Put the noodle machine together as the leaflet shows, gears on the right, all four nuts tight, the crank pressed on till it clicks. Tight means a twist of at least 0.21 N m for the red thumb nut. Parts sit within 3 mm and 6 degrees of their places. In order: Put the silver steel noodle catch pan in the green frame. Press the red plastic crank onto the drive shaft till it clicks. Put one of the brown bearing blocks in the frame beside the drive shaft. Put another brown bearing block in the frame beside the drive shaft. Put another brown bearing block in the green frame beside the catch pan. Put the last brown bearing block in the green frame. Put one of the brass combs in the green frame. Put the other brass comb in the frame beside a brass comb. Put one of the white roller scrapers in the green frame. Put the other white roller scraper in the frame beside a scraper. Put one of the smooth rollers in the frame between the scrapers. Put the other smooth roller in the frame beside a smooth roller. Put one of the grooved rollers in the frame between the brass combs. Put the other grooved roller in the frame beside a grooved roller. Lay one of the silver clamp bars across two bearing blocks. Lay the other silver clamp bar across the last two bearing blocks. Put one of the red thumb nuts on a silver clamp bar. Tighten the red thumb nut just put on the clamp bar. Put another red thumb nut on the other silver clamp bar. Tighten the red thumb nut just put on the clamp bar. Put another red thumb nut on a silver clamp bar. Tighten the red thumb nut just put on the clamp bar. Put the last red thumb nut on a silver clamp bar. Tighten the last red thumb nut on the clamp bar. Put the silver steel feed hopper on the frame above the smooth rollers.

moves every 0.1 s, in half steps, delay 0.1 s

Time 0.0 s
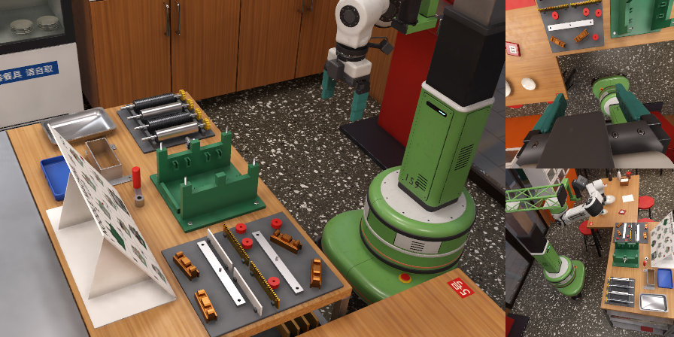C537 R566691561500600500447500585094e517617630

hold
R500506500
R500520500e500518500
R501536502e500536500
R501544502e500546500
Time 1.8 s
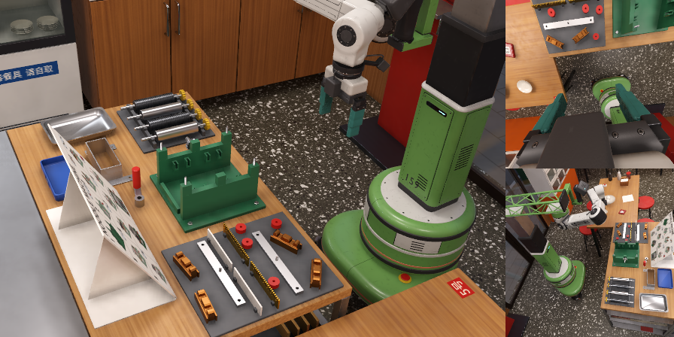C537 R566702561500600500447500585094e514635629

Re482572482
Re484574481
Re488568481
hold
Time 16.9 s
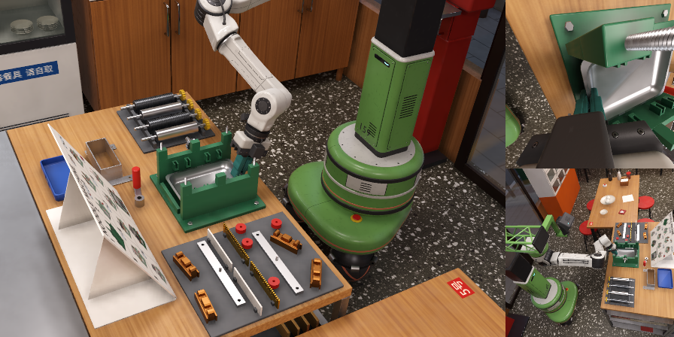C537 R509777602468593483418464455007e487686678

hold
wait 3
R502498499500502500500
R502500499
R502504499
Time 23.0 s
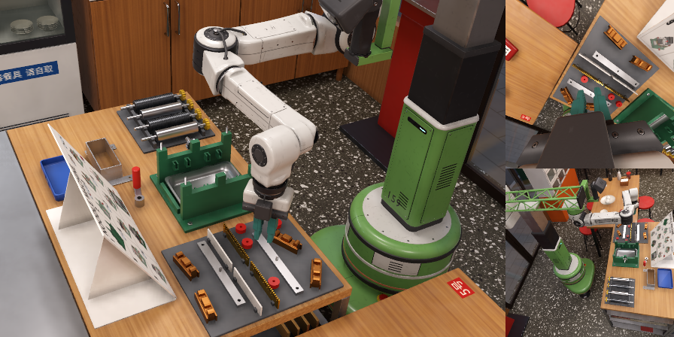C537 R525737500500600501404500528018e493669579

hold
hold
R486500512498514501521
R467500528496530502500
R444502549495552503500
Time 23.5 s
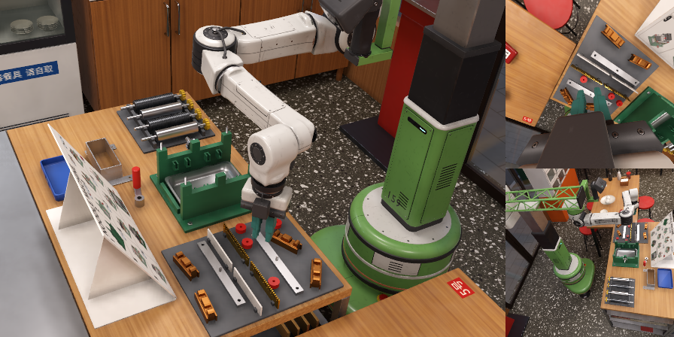C537 R523737501500600500406500535018e492669580

R426502562495568503500e464498584
R412502574494580505500e465494594
R406502580495588507500e468498600
R403502583495590507500e476498598
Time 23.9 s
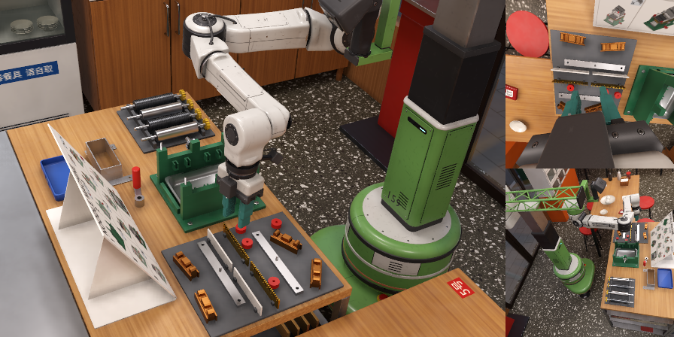C537 R507737515495600496435500576039e485669597

R404504585496590506500e481496595
R402504586497590508500e488496587
R404504585500590509500e493498578
R405506587503588510500e496502567
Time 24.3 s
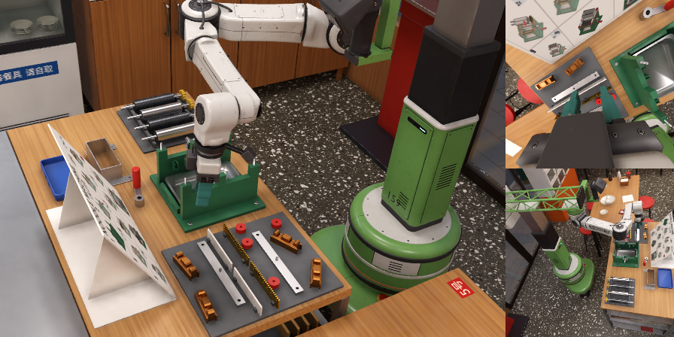C537 R487738533488599499496500600039e482669616

R405508587503588510500e498500562
R406518589505590509500e500508552
R405524587506590508500e502514539
R409532585506588508500e503514532
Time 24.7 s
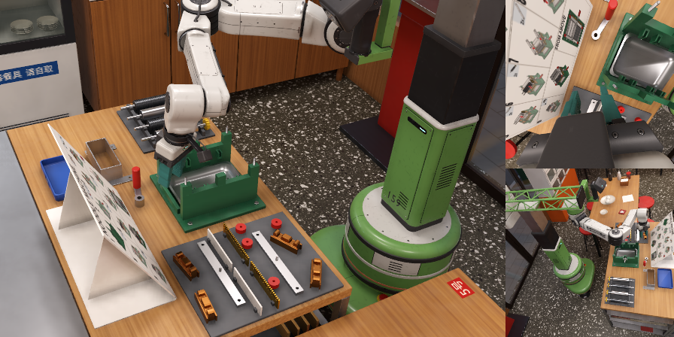C537 R467741552485598511557500582039e481670629

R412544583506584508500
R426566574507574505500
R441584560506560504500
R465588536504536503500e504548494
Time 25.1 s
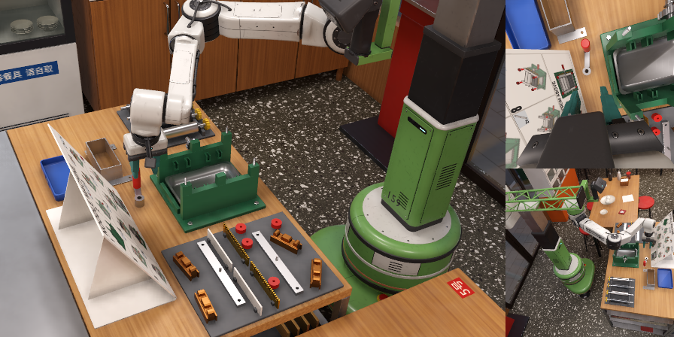C537 R450752568491597523593500537039e482676635

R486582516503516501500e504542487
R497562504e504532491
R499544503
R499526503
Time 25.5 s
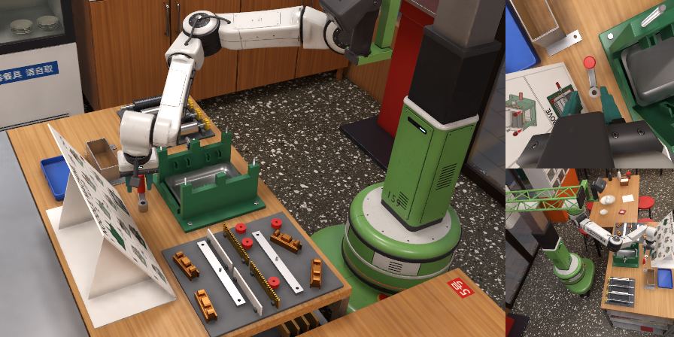C537 R446767572494596526597499525039e483685633

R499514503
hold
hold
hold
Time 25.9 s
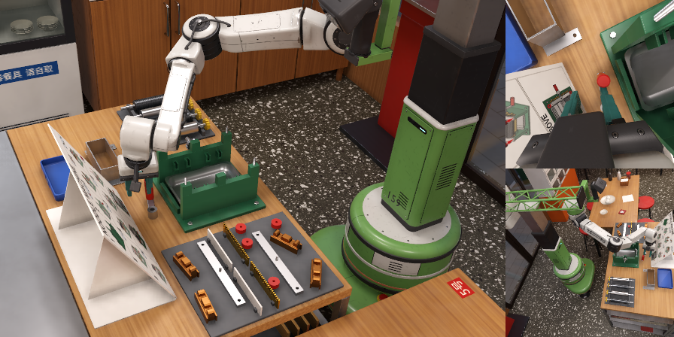C537 R446770573494596525597500526039e483687632

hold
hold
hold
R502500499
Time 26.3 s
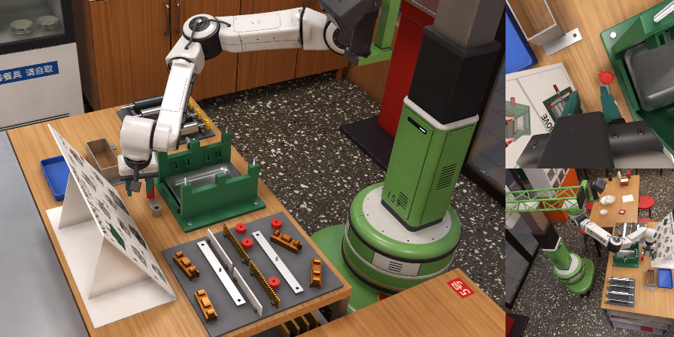C537 R446770573494596525597500526039e483687633

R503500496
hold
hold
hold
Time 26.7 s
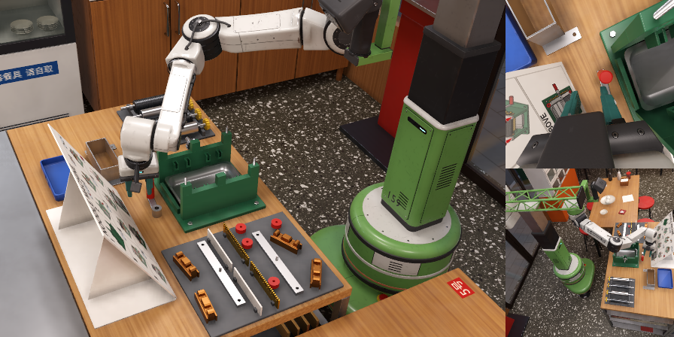C537 R446771572494596525597500526039e483687632

R513494491498498501500
R528488479498494501500
R543480465500490500500
R554478457500488500500e496486479
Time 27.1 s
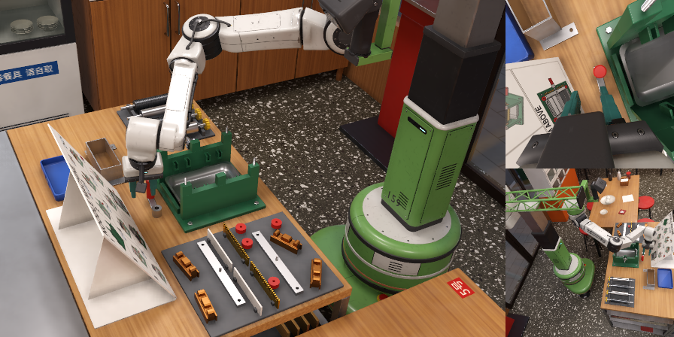C537 R450769569492597525596500528039e483687632

R553486459500490500500
R543498469500492500500
R523512484
R507518496500498500500
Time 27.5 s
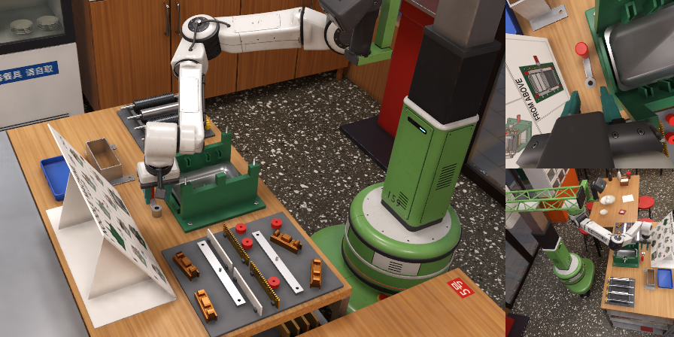C537 R460767562491597524594500535039e483686629

R499518503
R499512503
R499506503
hold
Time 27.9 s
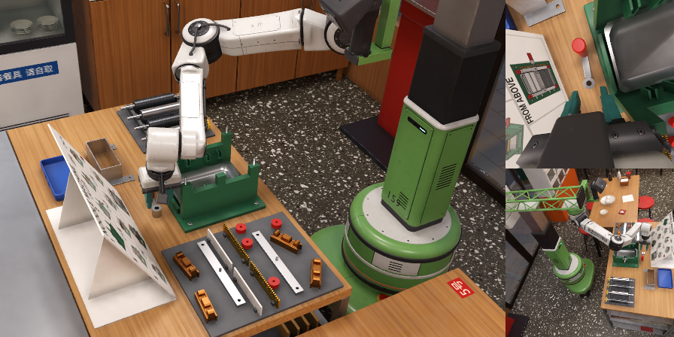C537 R460770562491597524594500535039e483688628

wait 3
R500502500
R498506501
R497508504
R497510504
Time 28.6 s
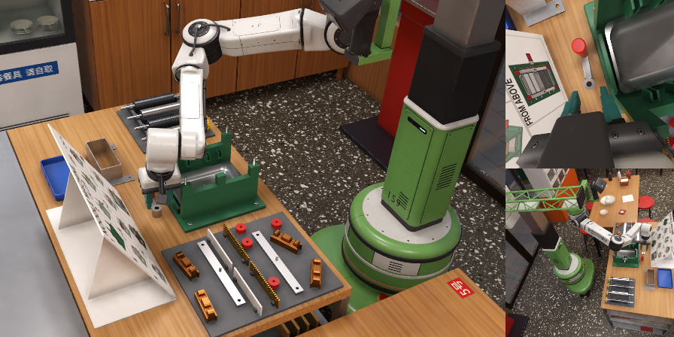C537 R460771562491597524594500535039e483689628

R497510504
R499510503
R500510504
R498510505500502500500
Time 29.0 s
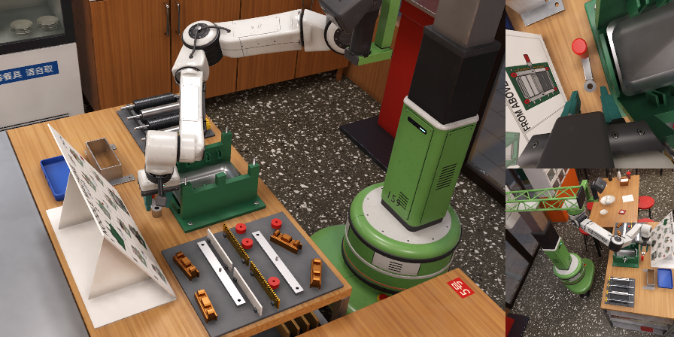C537 R459773563491597524594500535039e483690628

R497510504e500500500
R499512503
R499510503
R499510503
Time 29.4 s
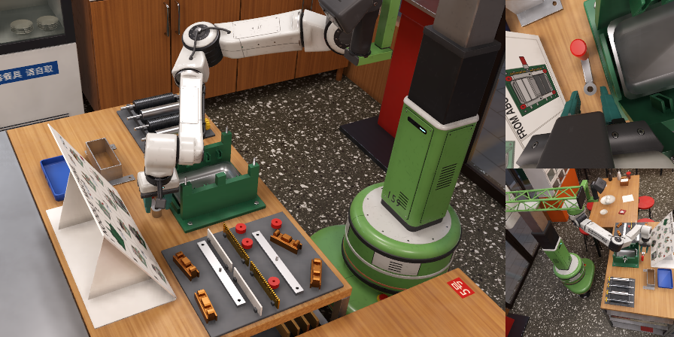C537 R459776563491597524594500534039e484691628

R499510503
R499512503
R499510503
R499510503
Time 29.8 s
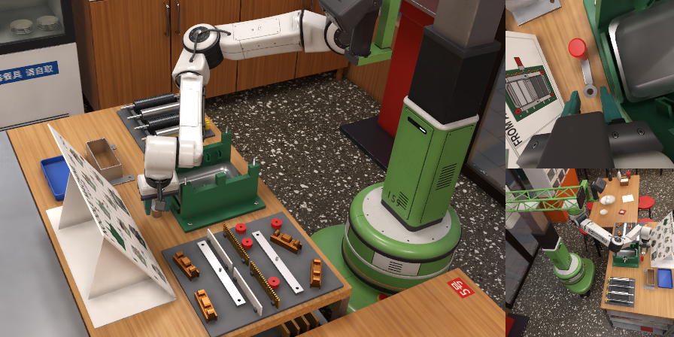C537 R458778564491597524594500534039e484692628

R499510503
R500512504
R500510504
R499510503
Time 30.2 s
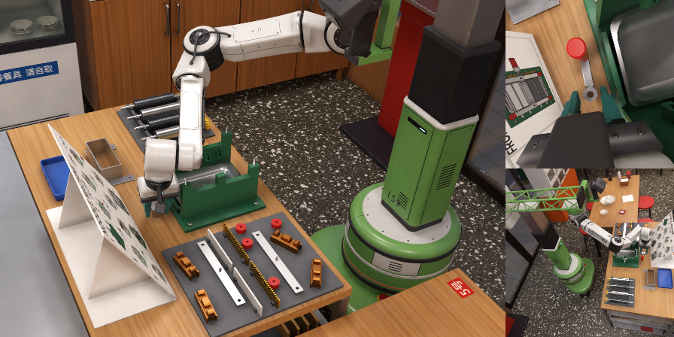C537 R458781565491597524594500534039e484694629

R499510503
hold
hold
R500498500500500500461
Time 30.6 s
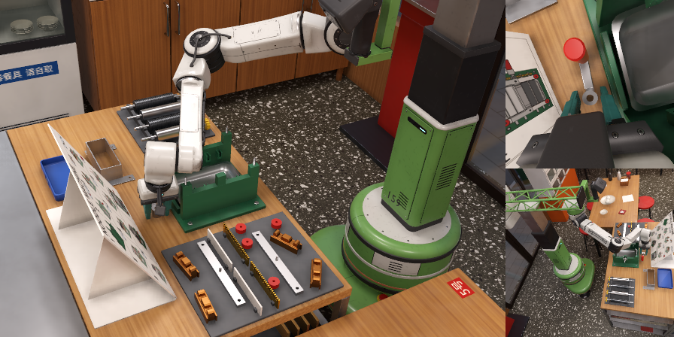C537 R458783565491597524594500534039e485695629

hold
hold
hold
hold
R500500500
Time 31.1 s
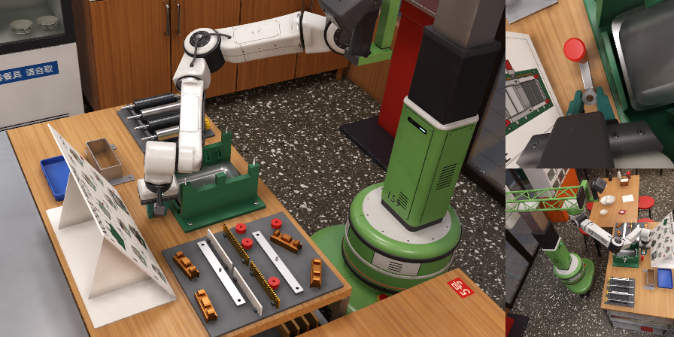C537 R458783565491597524594500534026e485695629

hold
R499488498500498500500
R499472498500496500500e495478503
R498444501500494500500e491460509
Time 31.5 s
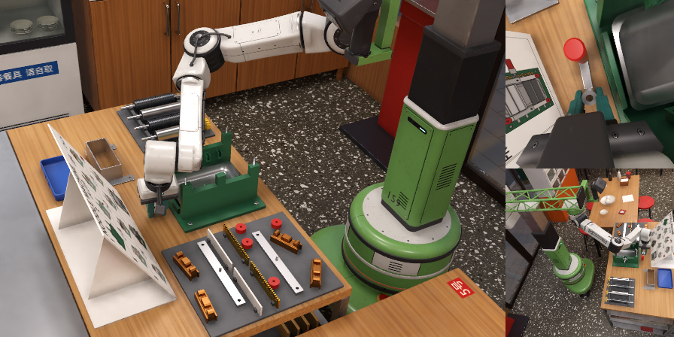C537 R458781565491597524594500535025e485695629

R500416500500492500500e489448514
R504394503500490500500e490436525
R508382507499488498500e492432529
R518380518496488497500e497428542
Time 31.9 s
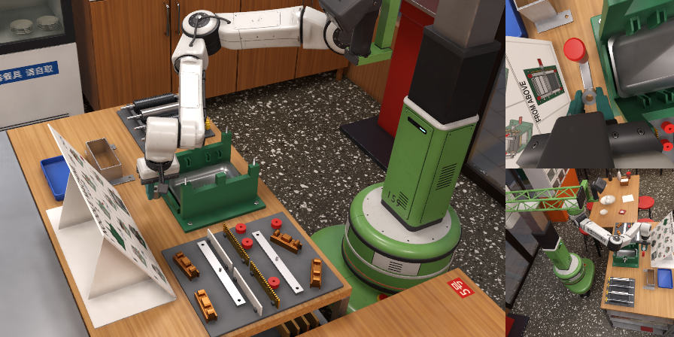C537 R458766565489597523592501540025e483684632

R530384527495488494500e503432555
R547404543489490492500e512448581
R565432561483492489500e524472609
R573462582472498481500e546504643
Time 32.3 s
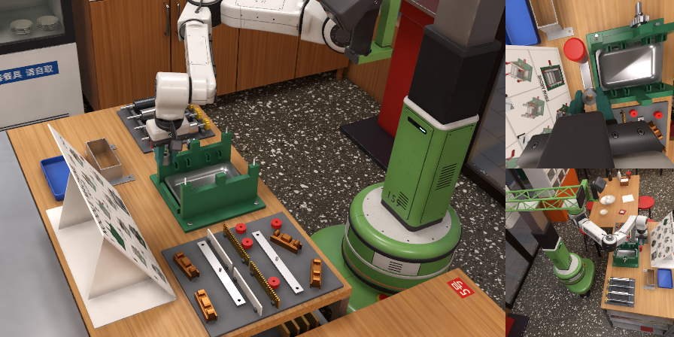C537 R466741572491598515587501549025e483671645

R562472594458504474500e576524675
R542478600444508466500
R521474602433508460500
R499468599427506459500
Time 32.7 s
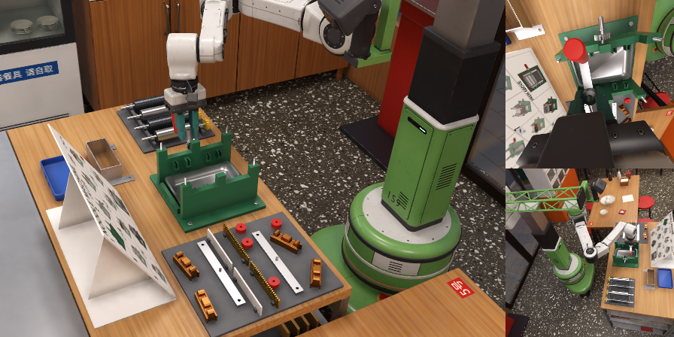C537 R477735591510598482589499547025e499676678

R486466595425506460500
R477474591423502459500
R473488592423500459500
R474520585429498462500
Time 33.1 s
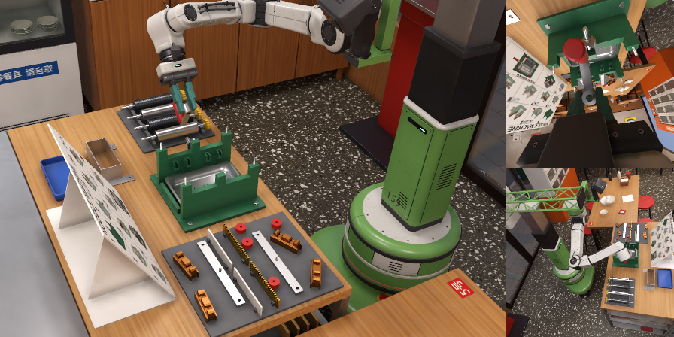C537 R474730611534568435589498545025e523695698

R477556574441496467500
R483586554457496477500e494568454
R491602534472496485500e489552452
R498602514487498493500e488542459
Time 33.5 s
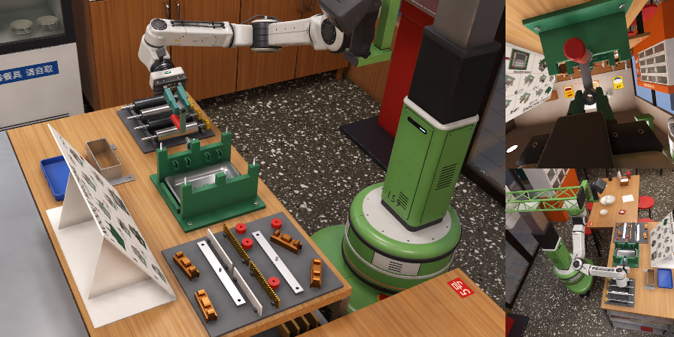C537 R470739625545533417588498547025e527713693

R502590504495500496500e491536469
R504562495
R508536485
R509518482
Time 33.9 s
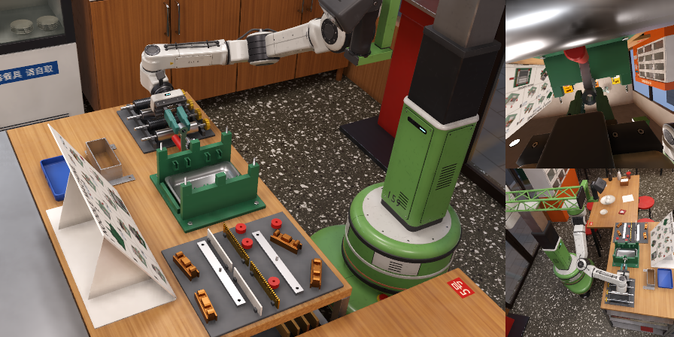C537 R470757626546525415588498548025e525720686

R507506487
R505500493
hold
hold
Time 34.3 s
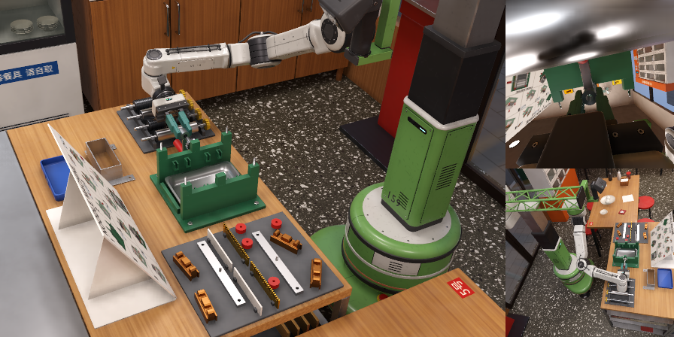C537 R472759623546526415588498548025e526722685

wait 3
R500500500499498503500
R500502500498498505500
R503502496
R505500493
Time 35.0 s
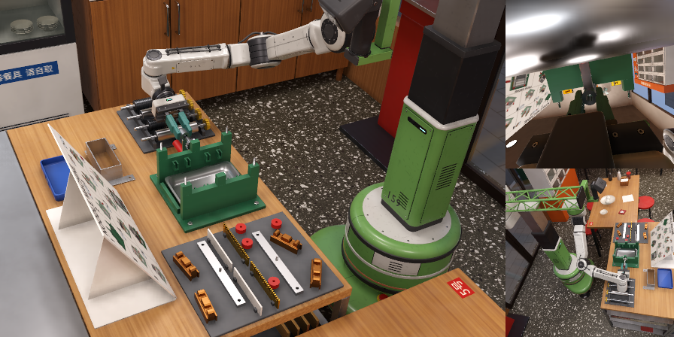C537 R472759623547526416588500548025e526722685

R506498490
R504498491
R504500491
R506500490
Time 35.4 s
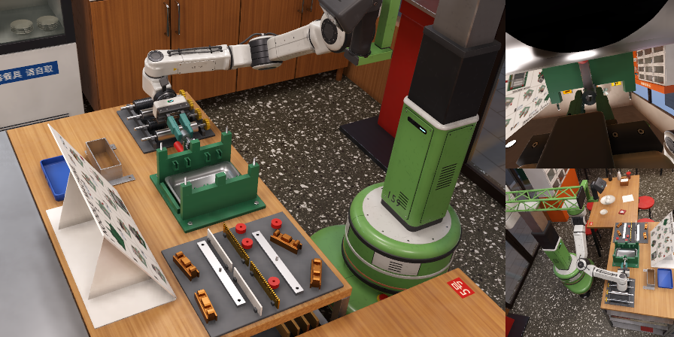C537 R473759621547526415588500548025e527723685

R506498490
R506500490
R506500490
R507500492
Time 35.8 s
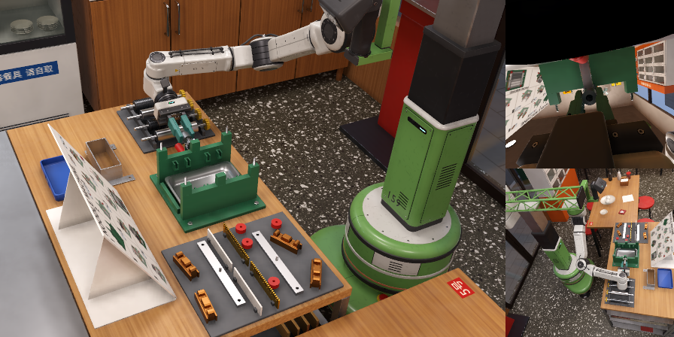C537 R474759619547526415588500548025e528724685

R506500490
R506500490
R506500490
R506500490
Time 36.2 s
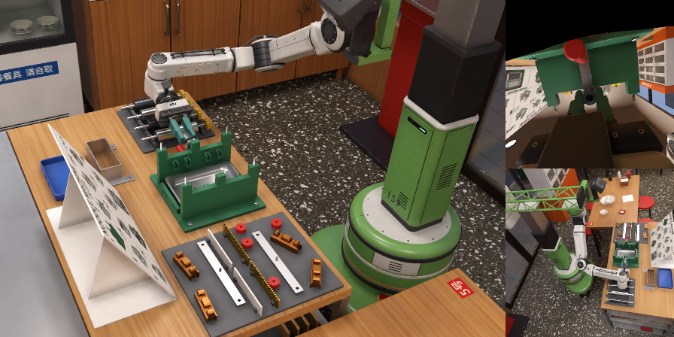C537 R475759617546526415588500548025e529725685

R506500490
R507500487
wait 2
R503500496
R497498504
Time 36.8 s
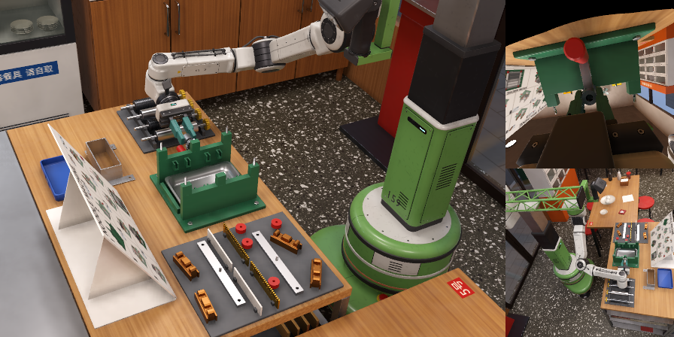C537 R475759617546526415588500548025e530725685

R497498504
hold
hold
R498498501500500500516
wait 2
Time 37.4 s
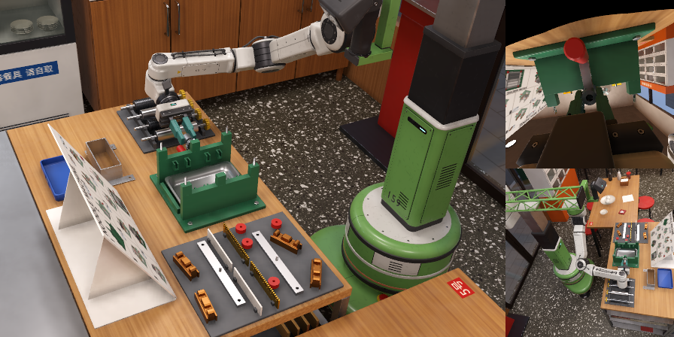C537 R475759617546526415588500548025e530725685

hold
hold
hold
R496496509
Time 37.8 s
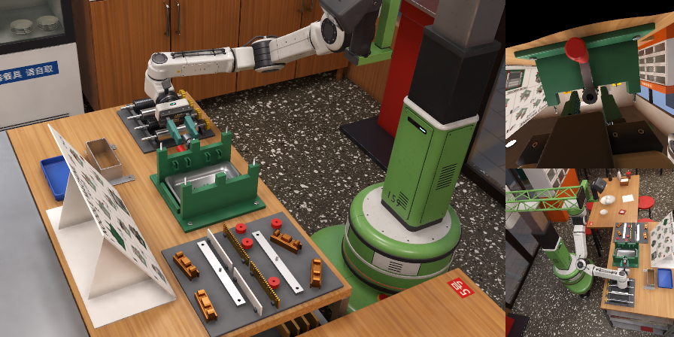C537 R475759617546526415588500548041e529725685

R488492524
R484470531500498500500e483472511
R485436523502496499500e486458521
R497414495506484504500e472450516
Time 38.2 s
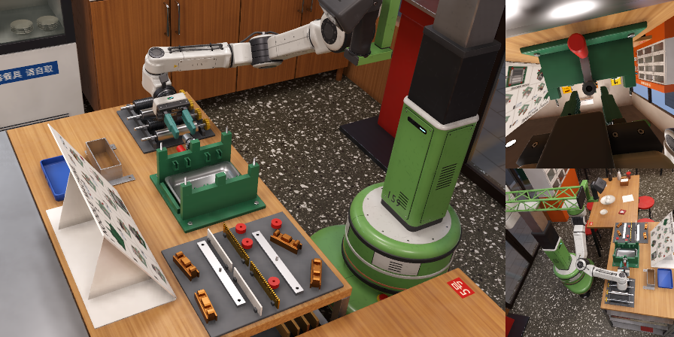C537 R473756621547526415588500548041e528722686

R513412455512464510500
R527430421517446516500
R531456403522432520500e396430441
R533480393520424526500e381412417
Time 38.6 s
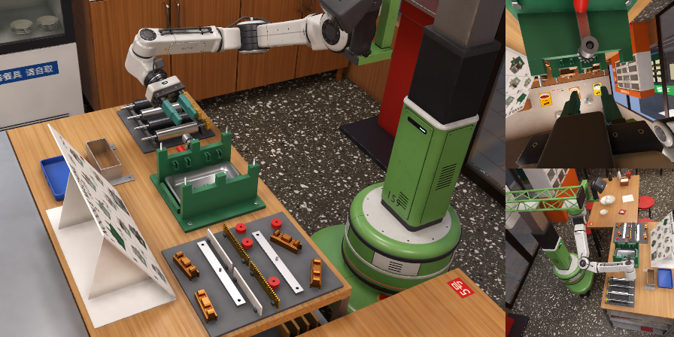C537 R475739611566539436570501572041e517711685

R530496388516422528500e380400393
R528504389511422530500e392400373
R525506391507422532500e411408357
R522506390502422535500e432418350
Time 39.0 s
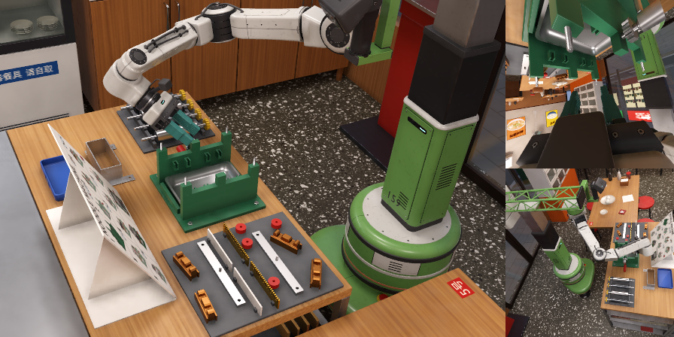C537 R481738588579559484519500598041e493691664

R519506387498422535500e452426345
R517506384492422533500e471434342
R516504382488422533500e488444344
R513504381484420531500e501464358
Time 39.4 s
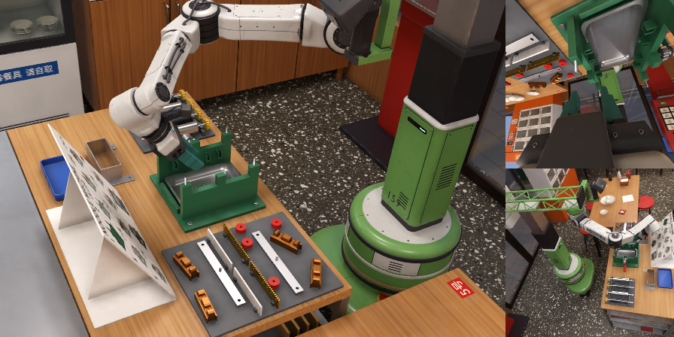C537 R485739564559577524462501593041e482676631

R513504376479422529500
R513502372474422524500
R515510371472422521500e524500398
R514512369468422516500e528500409
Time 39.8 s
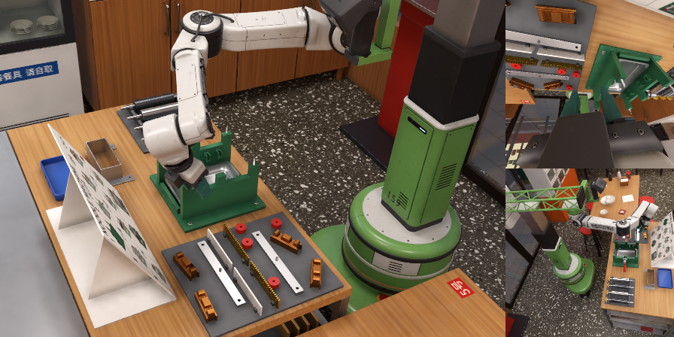C537 R488740537525590536417501556041e484671603

R516516368466422513500
R517526370465424507500
R518534369465424502500
R518550378468430499500
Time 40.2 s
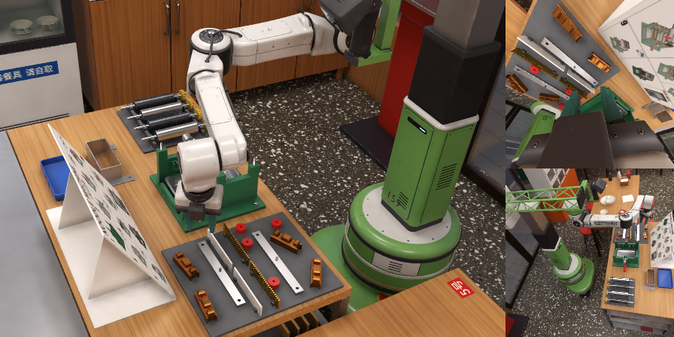C537 R491744510502598520400501503041e490673585

R520566391471438497500
R514576418478452496500
R508578449485470497500
R502570477492486497500e519538488
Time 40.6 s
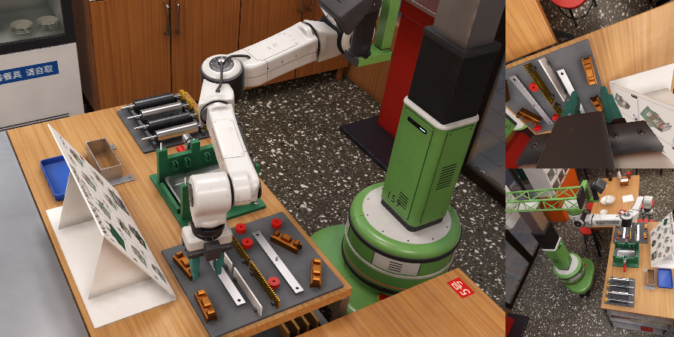C537 R495758489499600503408500462041e498684573

R499554494e512526496
R498536501e505514502
R499522503e502512504
R499510503
